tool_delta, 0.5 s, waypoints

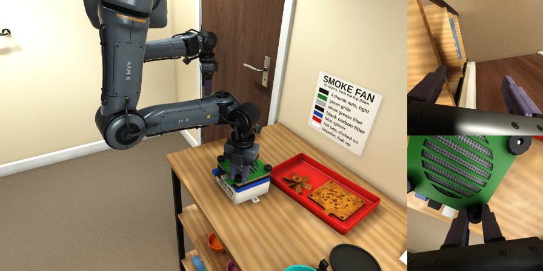R 109 574 661, 0 100 0, 90 0 -43, 25. L 11 491 1161, 0 100 0, -12 0 99, 94. Base. Camera 1482, 0 54 84, 100 0 0

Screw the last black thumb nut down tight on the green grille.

R499500499500500631515 L500499500 B500500500
